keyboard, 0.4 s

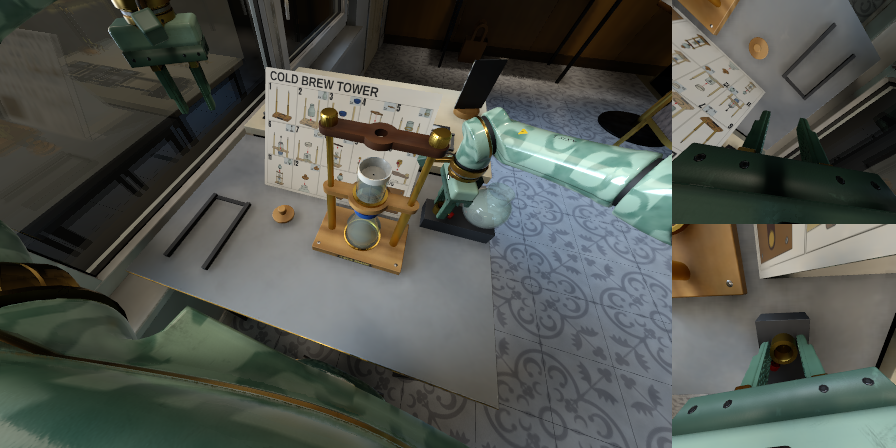R 269 456 351, 0 100 0, 13 0 99, 36. L -263 228 422, 0 100 0, -97 0 -25, 38. Base. Head 22 57. Camera 511, 0 84 55, 100 0 0

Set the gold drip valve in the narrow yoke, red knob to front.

R> r5 x36
